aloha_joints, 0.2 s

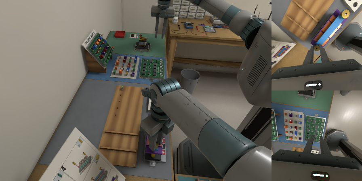R joints 106 54 -87 107 -77 101 -39, 557 -316 235, 1 1 -100, -100 -7 -1, 28. L joints 110 63 -111 119 -84 83 -165, 509 353 109, 0 0 -100, -64 -77 0, 24. Torso joints 653. Base. Camera 539 695 669, 11 -74 -67, -98 -17 3
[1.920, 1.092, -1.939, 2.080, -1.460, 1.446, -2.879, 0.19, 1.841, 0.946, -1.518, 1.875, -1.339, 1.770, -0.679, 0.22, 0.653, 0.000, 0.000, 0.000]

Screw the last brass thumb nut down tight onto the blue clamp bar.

[1.925, 1.090, -1.943, 2.075, -1.456, 1.445, -2.604, 0.27, 1.842, 0.946, -1.518, 1.875, -1.338, 1.770, -0.680, 0.22, 0.653, 0.000, 0.000, 0.000]
